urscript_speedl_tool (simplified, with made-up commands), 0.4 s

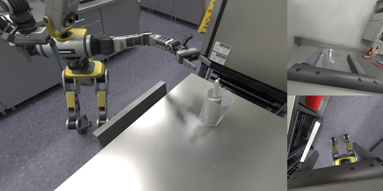R -404 385 572, 2 100 0, -100 2 -2, 110. L 265 436 609, 46 -5 -88, -89 -7 -46, 80. Camera 1558, 1 72 69, 100 -1 0

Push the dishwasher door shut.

right: speedl(in_tool([0.044, -0.028, 0.214, 0.51, -0.07, 0.41]), a=5)
right: rq_move(93)
left: speedl(in_tool([0.000, 0.000, 0.000, 0.00, 0.00, 0.00]), a=5)
left: rq_move(69)
